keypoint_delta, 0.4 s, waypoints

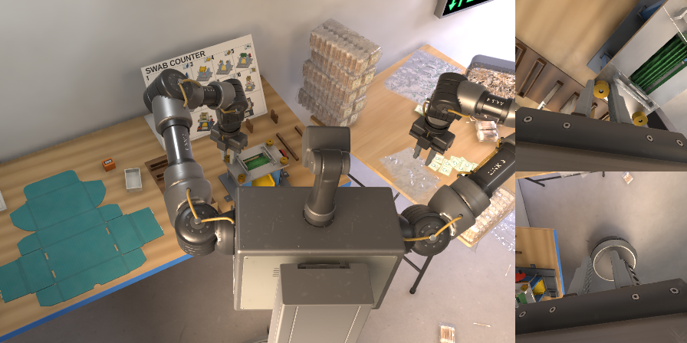R 544 1245 1110, 0 100 0, 73 0 -68, 29. L -18 1432 1246, 0 100 0, 85 0 -53, 22. Base. Camera 1557, 4 77 64, 100 -5 0

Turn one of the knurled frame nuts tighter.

R500500500 L500498500474500488528500513 B500500500
